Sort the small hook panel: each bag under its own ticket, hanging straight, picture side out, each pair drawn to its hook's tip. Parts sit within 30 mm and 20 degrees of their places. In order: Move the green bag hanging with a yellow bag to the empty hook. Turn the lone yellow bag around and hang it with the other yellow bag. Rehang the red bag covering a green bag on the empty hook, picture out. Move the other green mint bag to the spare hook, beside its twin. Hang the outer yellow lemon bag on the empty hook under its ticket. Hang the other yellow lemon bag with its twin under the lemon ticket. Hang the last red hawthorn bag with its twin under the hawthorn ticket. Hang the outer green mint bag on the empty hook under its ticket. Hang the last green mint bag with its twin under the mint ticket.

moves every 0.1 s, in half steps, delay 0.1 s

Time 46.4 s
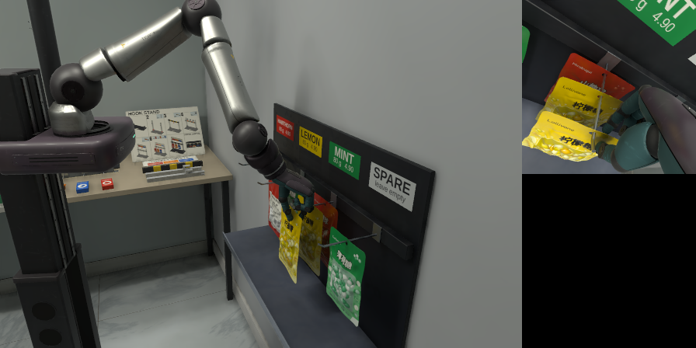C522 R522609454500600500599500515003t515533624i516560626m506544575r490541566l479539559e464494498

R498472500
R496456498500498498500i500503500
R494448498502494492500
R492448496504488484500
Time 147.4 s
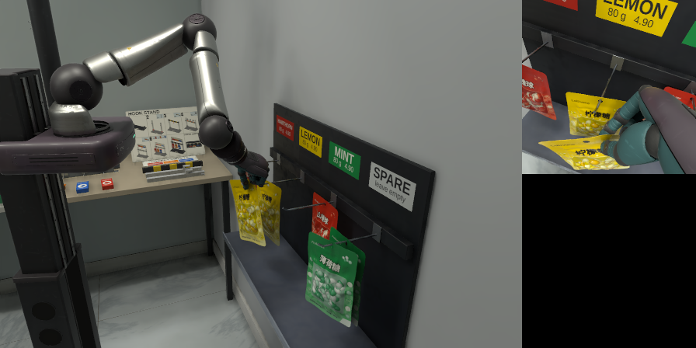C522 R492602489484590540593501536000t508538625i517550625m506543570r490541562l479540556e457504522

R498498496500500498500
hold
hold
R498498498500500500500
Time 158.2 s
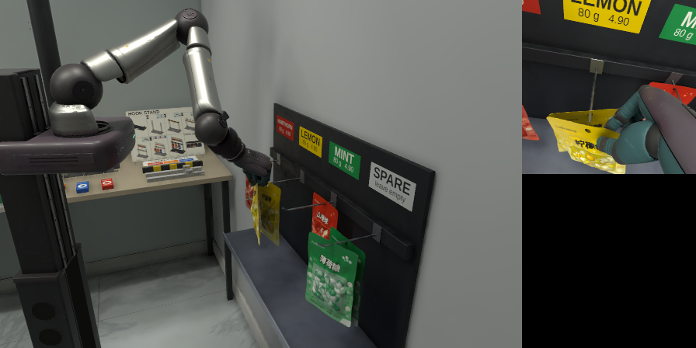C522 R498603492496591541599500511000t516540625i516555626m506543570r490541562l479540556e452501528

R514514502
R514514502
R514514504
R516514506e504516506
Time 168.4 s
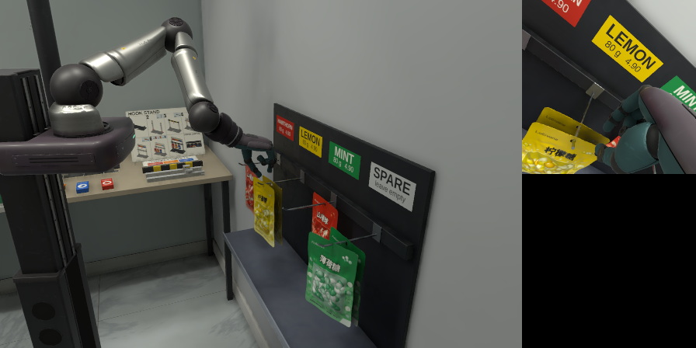C522 R503595495525596510590473534008t515531624i516563625m506543574r490541566l479539560e437506544

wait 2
R506498490502500498500
R518498482
R535500467502500496500e538516479
R553500455502500496500e552522469
R573500441502500494500e567528455
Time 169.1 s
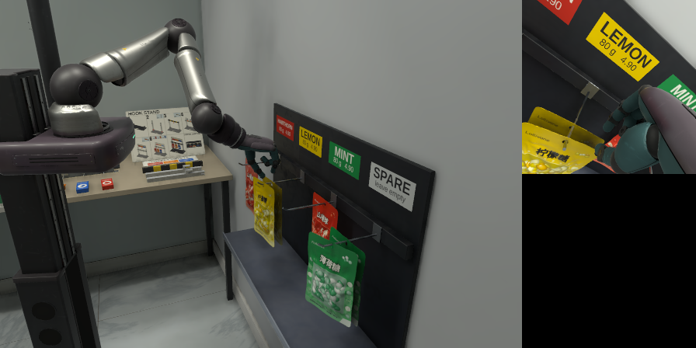C522 R508595491526596510590472534008t515531624i516563625m506543574r490541566l479539560e442508541

R589498429504500492500e577532443
R601498418504502492500
R607498414504502492500
R605498414504502492500
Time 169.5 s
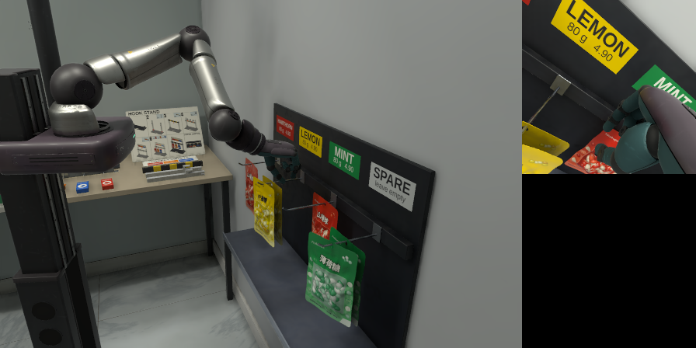C522 R521595481529595512589468534008t515531624i516563625m506543574r490541566l479539560e451512534

R601498416502500492500e567534419
R589498427502500492500
R575498439502500492500
R555498455
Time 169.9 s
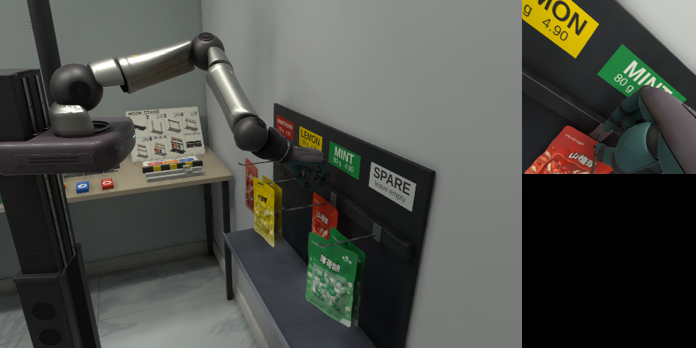C522 R539595468533593513587464533008t515531624i516563625m506543574r490541566l479539560e464518518

R535500467
R520498482
R508498490
hold
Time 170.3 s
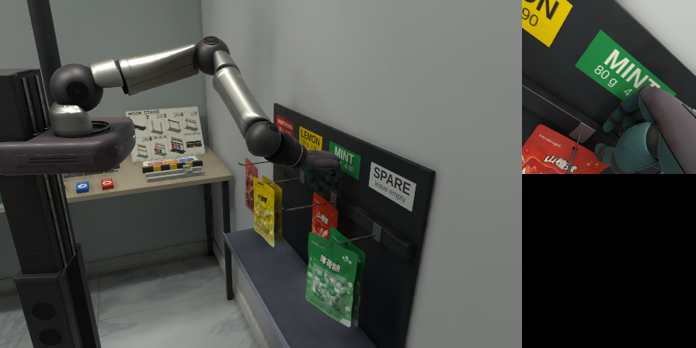C522 R544595464535593514587463533008t515531624i516563625m506543574r490541566l479539560e467519514

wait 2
R498508498
R496520498502502498500
R496538496e506532500
R496552496e508540498
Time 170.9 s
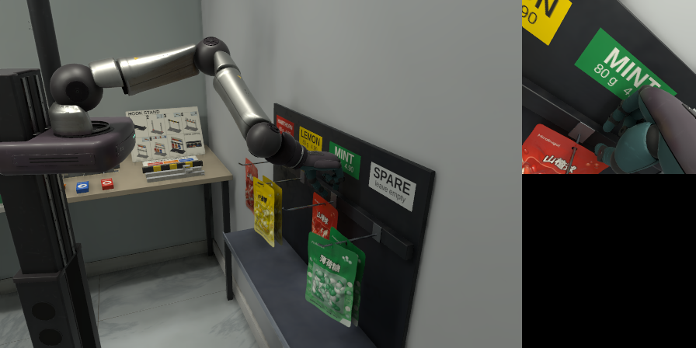C522 R544597464535593514587462532008t515531624i516563625m506543574r490541566l479539560e467521514

R498562496498502502500
R500560498498502504500
R500550500498502506500
R498536500498500506500
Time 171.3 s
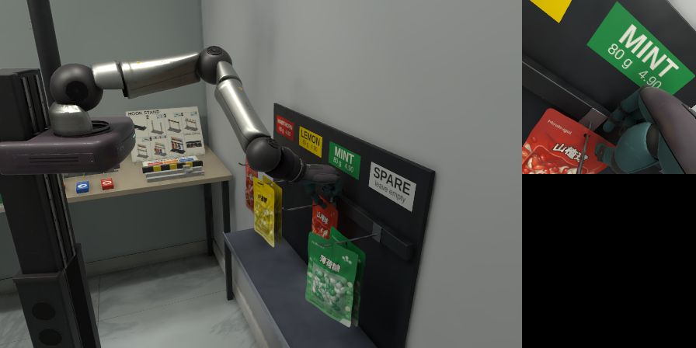C522 R544605463535593513587463531008t515531624i516563625m506543574r490541566l479539560e468526513

R498520500
hold
hold
Rt500505500i500497500
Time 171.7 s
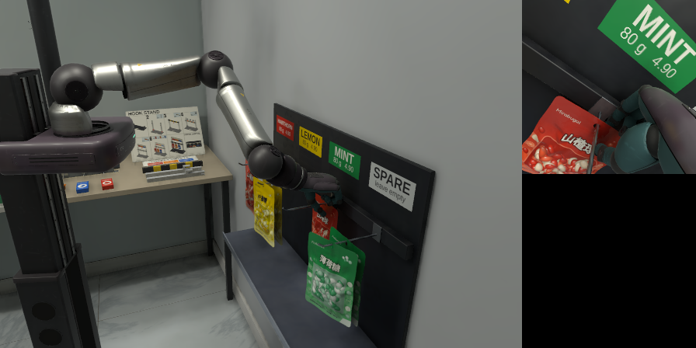C522 R544610463532594512588465532007t515531624i516563625m506543574r490541566l479539560e469528512

hold
Rt500505500i500497500
Rt500504500i500496500
Rt500504500
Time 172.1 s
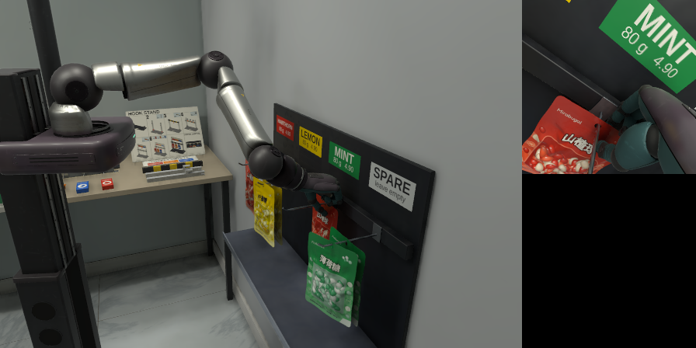C522 R544610464532594512588466532001t515535624i516560625m506543574r490541566l479539560e469528512

Rt500504500i500496500
Rt500504500i500496500
R498500498t500504500i501496500
Rt500502500
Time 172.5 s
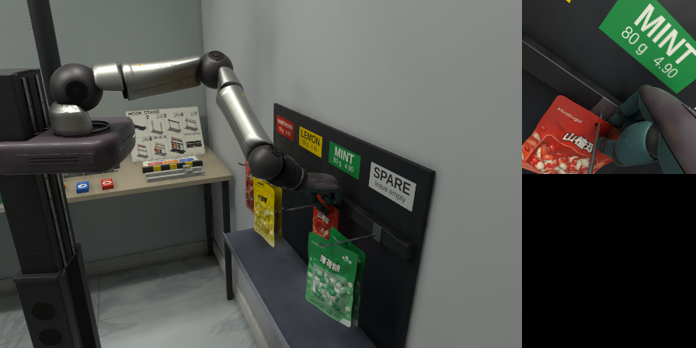C522 R544610463532594512588466532000t515540625i516556626m506543574r490541566l479539560e469528512

Rt500503499i500497499m500500499r500500499l500500499
Rm500500498r500500498l500501498
Rt500505499i500496499m500500497r500500497
Rl501501498
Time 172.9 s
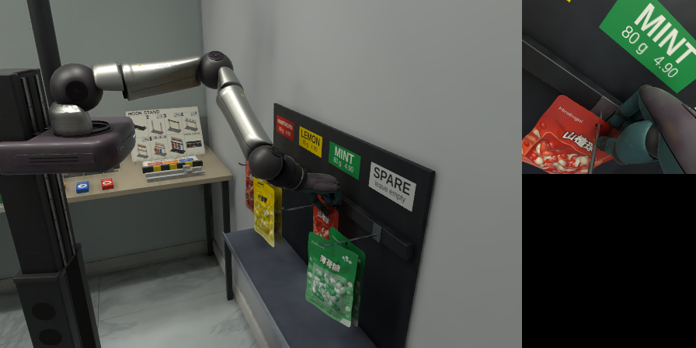C522 R544610463532594512588466532000t515541625i516555625m506543573r490541564l478539558e469528512

hold
hold
R496498496498500504500
R492496496496500510500
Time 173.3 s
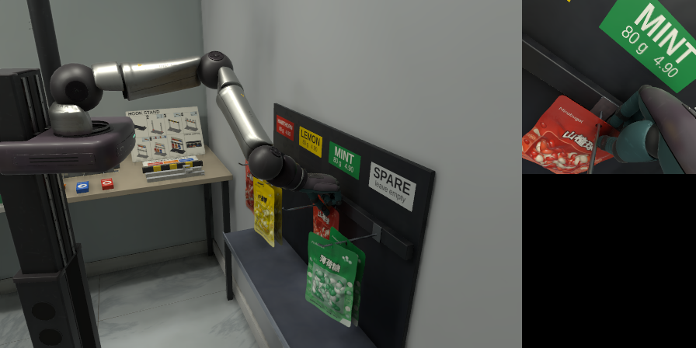C522 R544610463532594512588466532000t515541625i516555626m506543571r490540563l479540557e469528512

R486494494494500516500
R482494492490498522500
R478492488488498526500m500500499r500500499
R478492488488498530500e494492510
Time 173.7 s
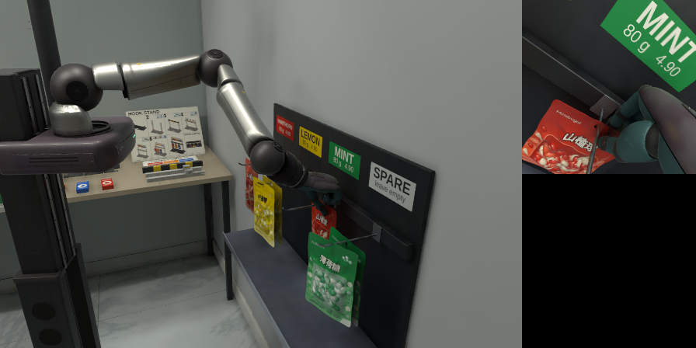C522 R542610463523597509591475533000t515541625i516556626m506543571r490540563l479540557e468526514

R476492488488498532500
R474494488488498530500i501494498
R462494485488498526500
R448494479492498518500
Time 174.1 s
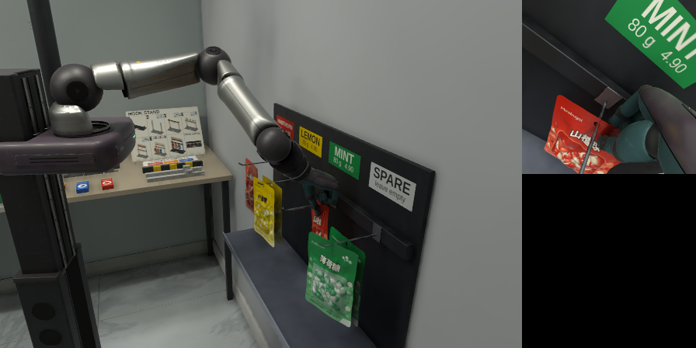C522 R538609461507600503593493535000t515541625i516557626m506543570r491540562l479540557e467525515

R434494473494500512500
R426496469e498494502
R422496469500500502500e498494502
R424496471e500500500
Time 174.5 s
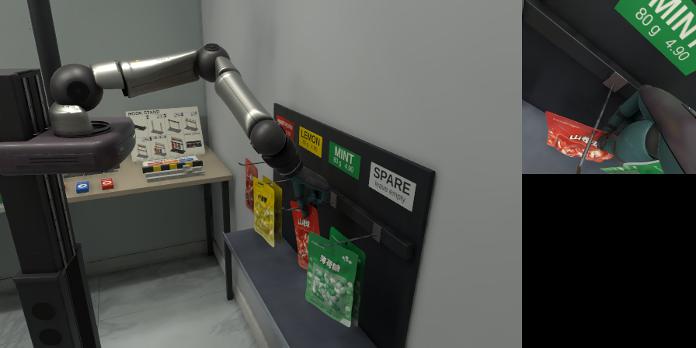C522 R527609457500600500593500536000t516540625i516556626m506543570r491540562l479540557e467523516

R434488475
R442482477
R448476481
R448474487
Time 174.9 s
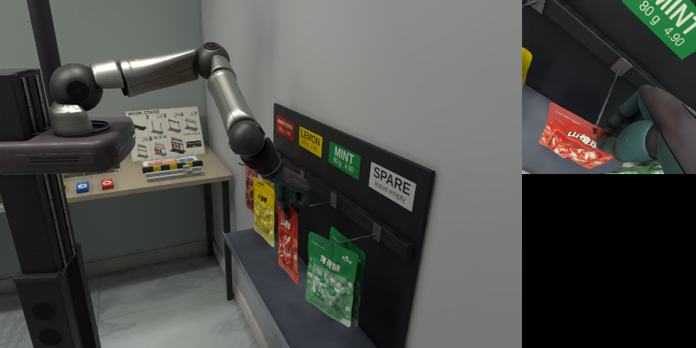C522 R518608453500600500593500536000t516540625i516556626m506543570r491540562l479540557e466522516

R440474503
R430476523
R427482557e459478561
R429488589e439478585
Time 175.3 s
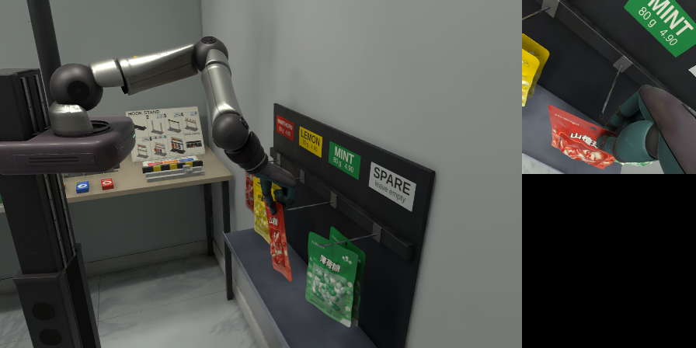C522 R507603454500600500593500536000t516541625i516556626m506543570r491540562l479540557e463517520

R436494617e420480601
R440496629e404472606
R442498635e390470606
R442498637e378468600
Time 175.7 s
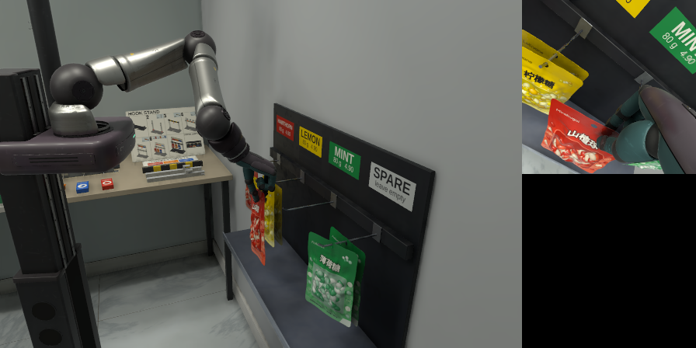C522 R499602469500600500593500536000t516541625i516556626m506543570r491540562l479540557e453515533

R442500637e367468592
R444498635e359466582
R444500635e351466570
R444498635e347464556
